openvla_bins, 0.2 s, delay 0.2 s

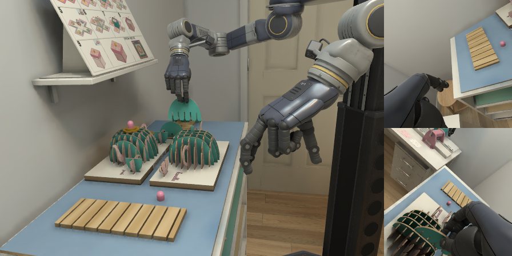R -22 -96 940, 9 92 37, -12 38 -92, 0, tips 15 40 125, 21 55 124, 3 52 122, -10 41 66, -22 39 60. L 149 55 478, 6 94 32, 99 -9 7, 96, tips 15 12 123, 24 -105 125, 6 -106 126, -10 -40 66, -21 -39 60. Base. Camera 436, -6 -95 -32

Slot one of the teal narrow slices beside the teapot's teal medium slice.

131 150 107 129 128 127 0 128 128 128 128 128 128 128 128 128 128 128 128 128 128 128 128 128 128 128 128 128 255 128 128 128 128 128 128 128 128 128 128 128 128 128 128 128 128 128 128
